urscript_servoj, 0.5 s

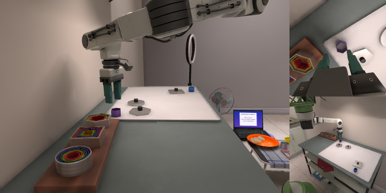R joints -60 79 98 91 -79 -82 -24, 805 97 84, 0 0 -100, -14 -99 0, 52. Torso joints 434. Base. Camera 446 818 289, 29 -92 -25, -96 -29 -3
servoj([-1.0433, 1.3768, 1.7061, 1.5820, -1.3751, -1.4383, -0.4197])
rq_move(114)
set_torso([0.434])
set_base([0.000, 0.000, 0.0000])

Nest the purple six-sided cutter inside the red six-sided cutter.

servoj([-1.0139, 1.3338, 1.7266, 1.5646, -1.3316, -1.4164, -0.4616])
set_base([0.000, 0.000, -0.0005])
